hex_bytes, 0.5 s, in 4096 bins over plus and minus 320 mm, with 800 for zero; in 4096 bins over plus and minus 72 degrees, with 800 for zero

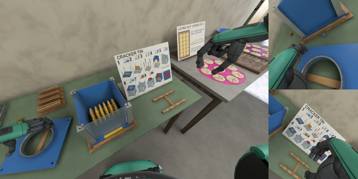R 249 184 271, -1 100 0, -58 -1 81, 31, tips 15 24 124, 23 70 125, 7 70 125, -10 40 66, -22 39 59. L -454 489 128, 3 100 2, -70 4 -71, 96, tips 15 35 107, 21 -128 108, 4 -129 109, -12 -130 105, -31 -124 85. Base. Head -7 42. Camera 545, 1 74 67, 100 -1 0

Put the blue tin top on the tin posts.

800800800800800800AE28008008008008008008008008008008008008008008007FD805891800800800000800800800800800800800800800800800800800800800800800800800800
